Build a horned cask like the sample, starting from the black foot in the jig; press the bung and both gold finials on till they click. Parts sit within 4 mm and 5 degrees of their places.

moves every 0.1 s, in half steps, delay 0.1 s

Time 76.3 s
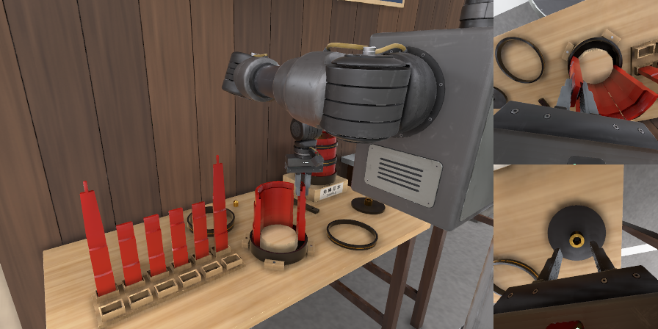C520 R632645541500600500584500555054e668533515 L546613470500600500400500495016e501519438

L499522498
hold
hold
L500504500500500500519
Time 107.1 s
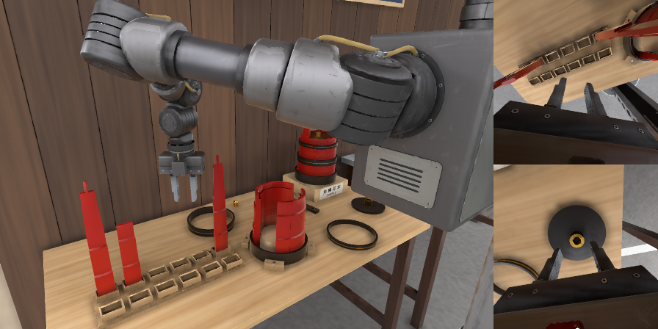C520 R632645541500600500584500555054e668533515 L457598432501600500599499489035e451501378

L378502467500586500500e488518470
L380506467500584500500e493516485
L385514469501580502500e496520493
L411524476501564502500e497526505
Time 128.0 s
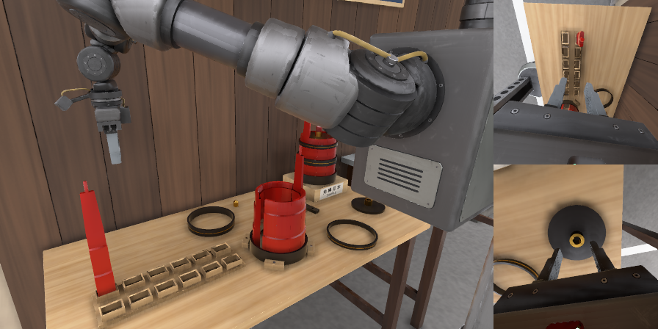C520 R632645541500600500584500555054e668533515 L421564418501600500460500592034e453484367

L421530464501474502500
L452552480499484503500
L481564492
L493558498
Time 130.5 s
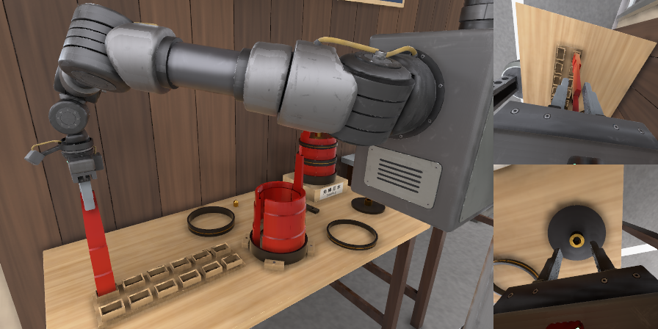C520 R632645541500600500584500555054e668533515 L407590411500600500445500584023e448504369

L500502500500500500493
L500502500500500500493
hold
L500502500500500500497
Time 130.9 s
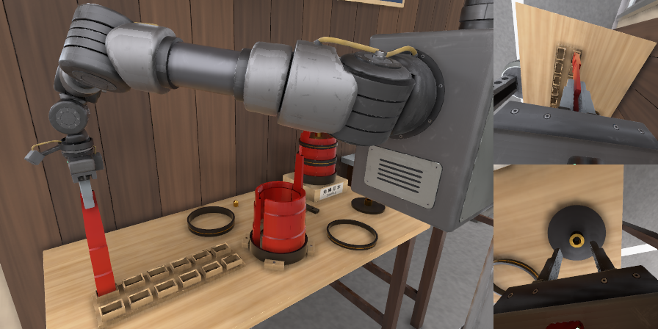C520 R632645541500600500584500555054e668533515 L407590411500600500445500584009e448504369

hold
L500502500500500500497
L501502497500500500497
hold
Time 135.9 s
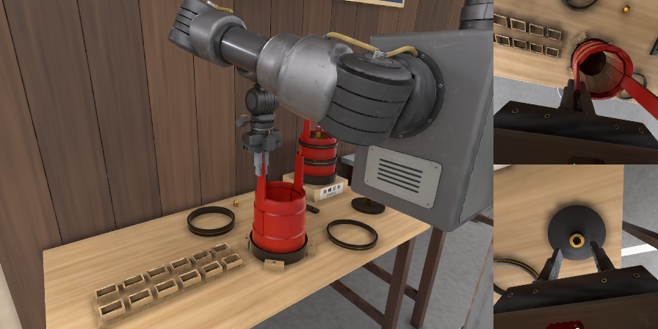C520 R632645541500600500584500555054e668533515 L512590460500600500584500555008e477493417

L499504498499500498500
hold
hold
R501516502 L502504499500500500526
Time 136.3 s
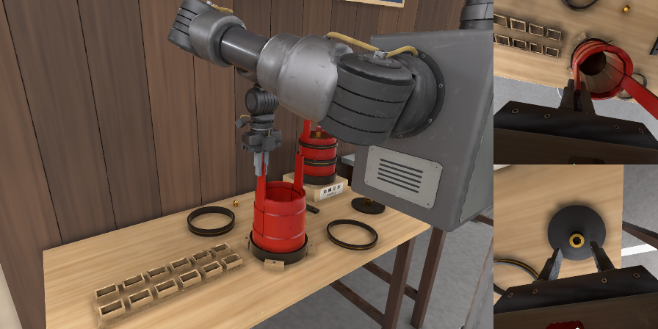C520 R632645541500600500584500555054e668533515 L512590459500600500584500555008e477493417

R501532504
R502546506501500502500
R499550504 L500498500
R501546502 L500476500
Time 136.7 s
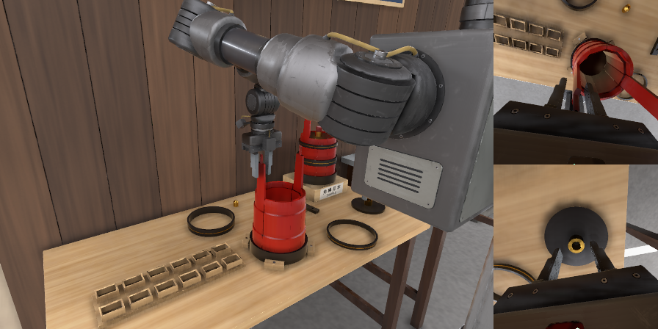C520 R633651542500600500584500555054e667537515 L513590459500600500584500555034e477494417

R500538500 L500450500
R500522500 L497422503
R502510499502500499460 L488416510500498500500
R500502500502500499460 L465458534500494500500e509472495
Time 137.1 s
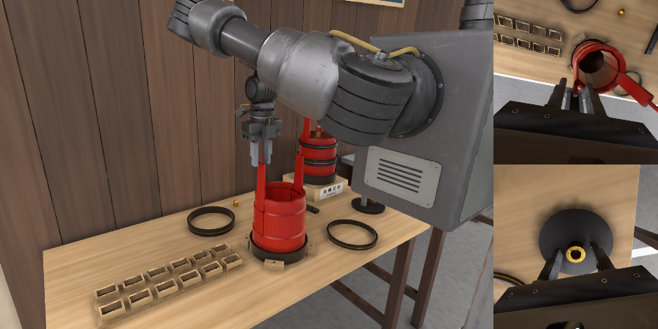C520 R633658542499600500584500555054e664542514 L512579460500600500584500555034e477488415

R499500498500500500460 L437520554498488501500e507516515
R498502501500500500460 L415570550497484499500e493548517
R499504503500500500468 L407592530500480500500
L405600499502480499500
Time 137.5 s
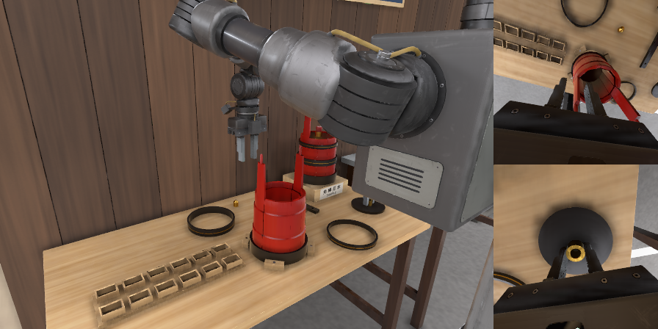C520 R633657542500600501584500555031e664542514 L500583468501600499579500561034e478488416

L408602475501480502500
L413600456501480502500
L419598448501480502500
L425592442502480499500
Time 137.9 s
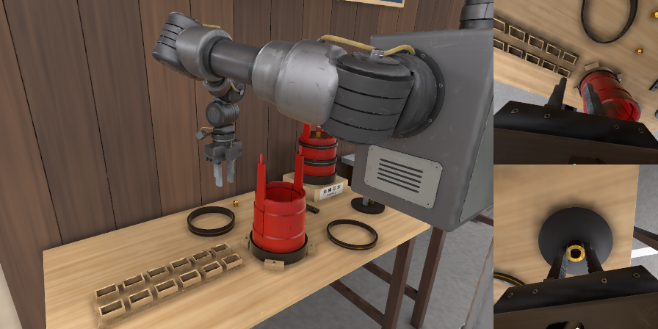C520 R633657542500600501584500555031e664542514 L483602463500600499570500572034e470501413

L432584444502482499500
L445566452500486500500
L462548466501490502500
L482524483
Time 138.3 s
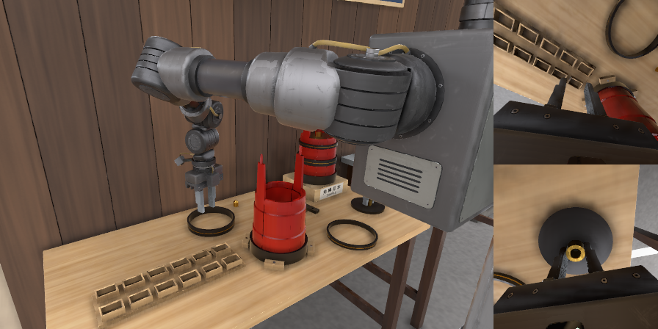C520 R632657542500600501584500555031e664542514 L470617453501600500561500579034e461513403

L494510494
L500502500
hold
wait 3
L503502501
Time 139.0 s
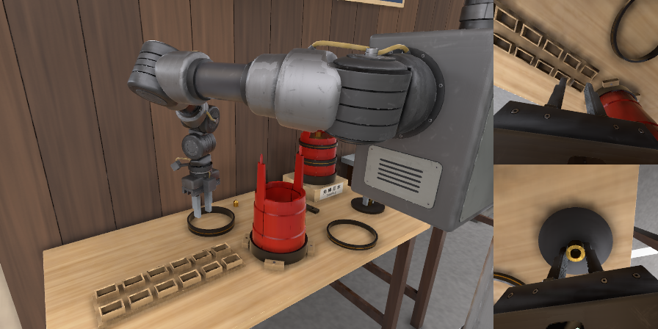C520 R633657542500600501584500555031e664542514 L469619452500600500560500580034e460515401

hold
hold
hold
R499480498
R494456489
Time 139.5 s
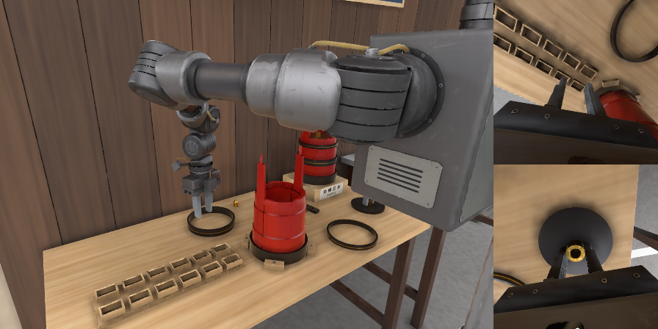C520 R633657542500600501584500555031e664542514 L469619452500600500560500580034e460515402

R476440464
R453442431
R439444408e500464506
R433444402
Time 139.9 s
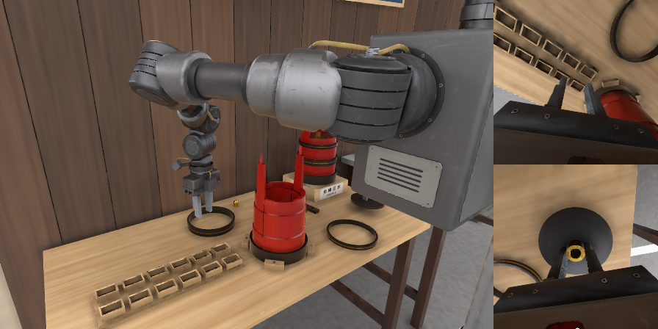C520 R629648536499600501584500555031e668535515 L469619452500600500560500580034e460515402

R432444398
R432444398
R432446400
R432444400
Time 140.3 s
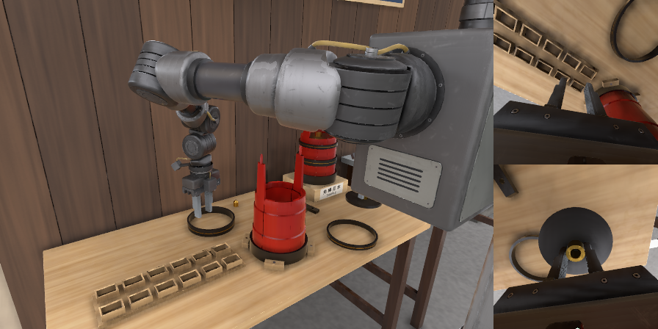C520 R616636516499600501584500555031e665530516 L469619452500600500560500580034e460515402

R432444400497500499500e424474512
R432446400e411472509
R432444400e396470504
R432446400e388470498
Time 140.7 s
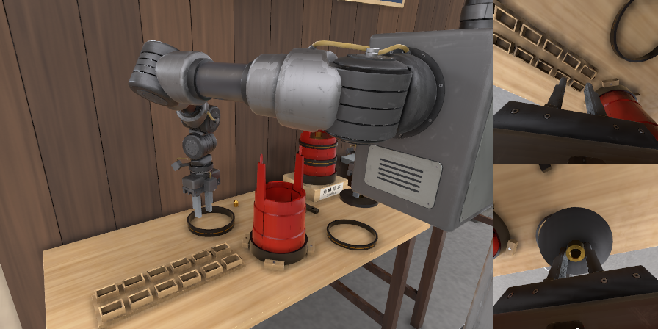C520 R603625496499600500584500555031e651526518 L469619452500600500560500580034e460515402

R431444402
R425444404
R420444408e361442465
R414444414e361426452
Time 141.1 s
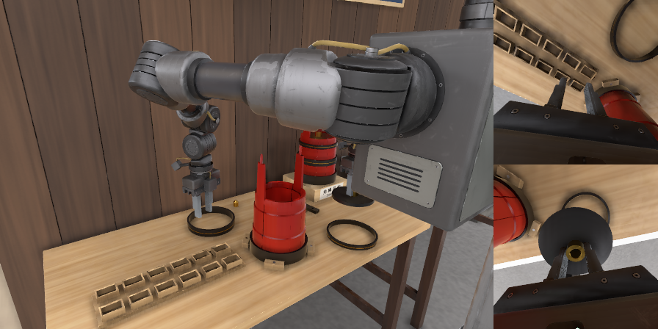C520 R589614477500600500584500555031e628519516 L469619452500600500560500580034e460515402

R411444423
R404444428
R398446438
R393446448
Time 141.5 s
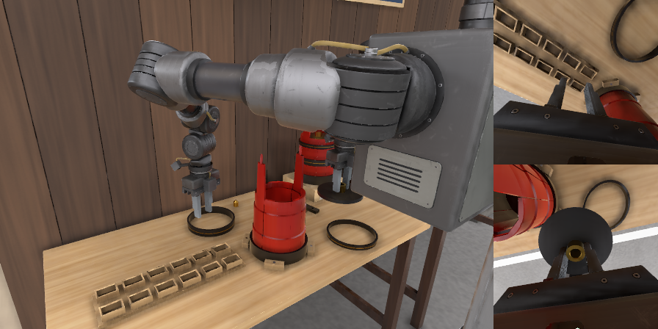C520 R572603461500600500584500555031e603507506 L469619452500600500560500580034e460515402

R386450459
R386462465
R404504476e439500448
R429542487
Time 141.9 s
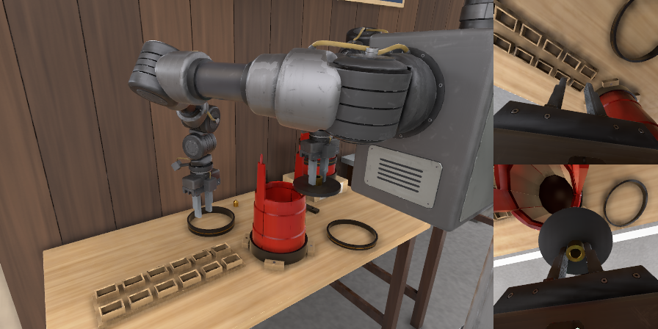C520 R550593452500600500584500555031e588500494 L469619452500600500560500580034e460515402

R455552510
R471538528
R488520527
hold
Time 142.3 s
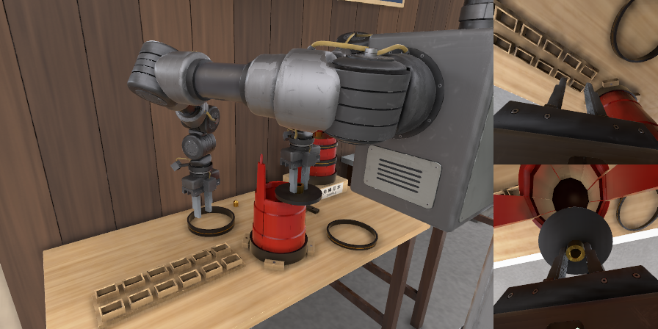C520 R539600452500600500584500555031e581505489 L469619452500600500560500580034e460515402

R501500502
hold
hold
hold
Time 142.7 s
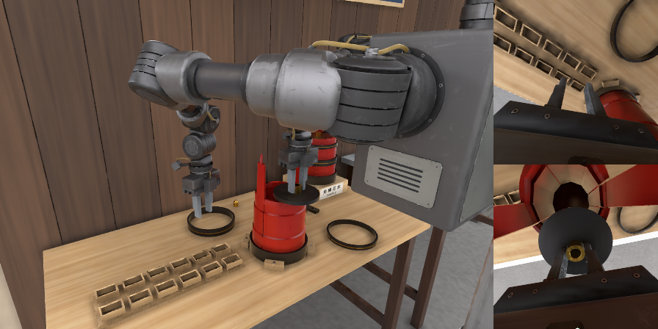C520 R539600454500600500584500555031e581506489 L469619452500600500560500580034e460515402

hold
hold
hold
R501504497
hold
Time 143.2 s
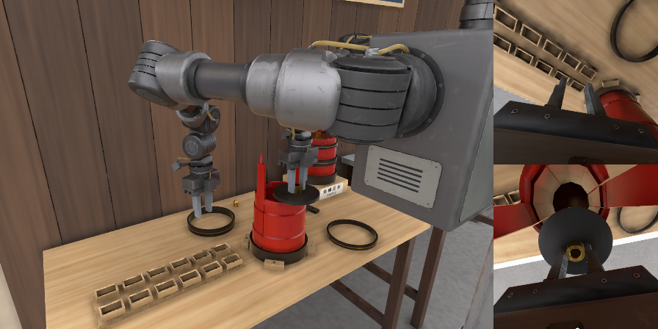C520 R539600454500600500584500555031e581506489 L469619452500600500560500580034e460515402

hold
hold
R492500513
R481498527
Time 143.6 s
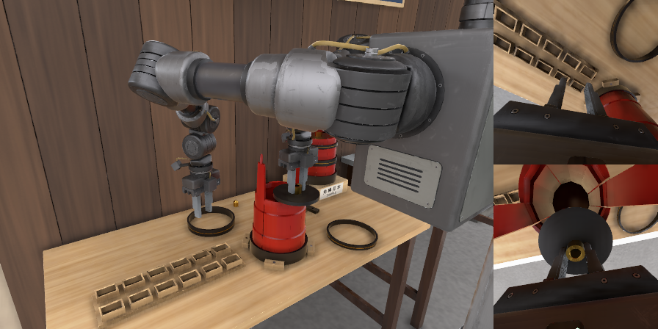C520 R539601454500600500584500555031e581506489 L469619452500600500560500580034e460515402

R475498539
R472498545
R473500546
R472500545
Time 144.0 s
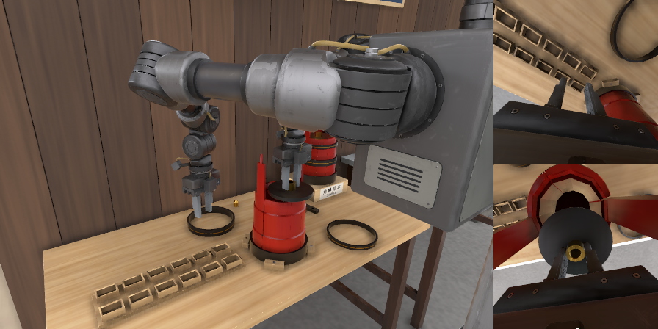C520 R534600460500600500584500555031e582506489 L469619452500600500560500580034e460515402

R475500539
R477502534
R486514521
R495526510
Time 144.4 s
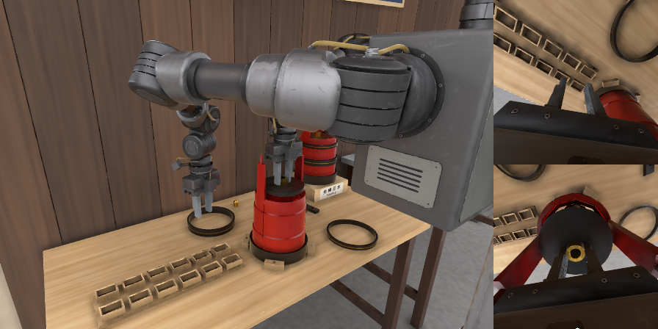C520 R529600468500600500584500555031e581506489 L469619452500600500560500580034e460515402

R500532500
R500532500
R500528500
R502526499
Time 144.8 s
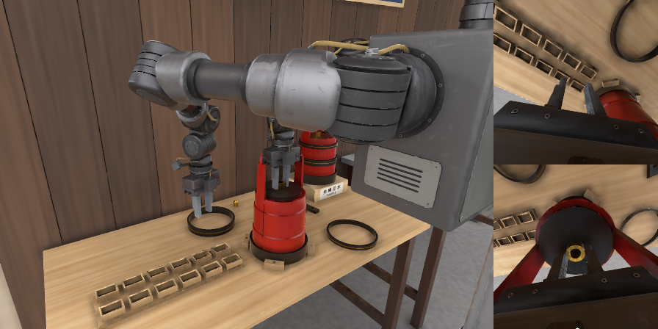C520 R528605470500600500584500555031e580510489 L469619452500600500560500580034e460515402

R502516499
hold
hold
R500502500500500500515
hold
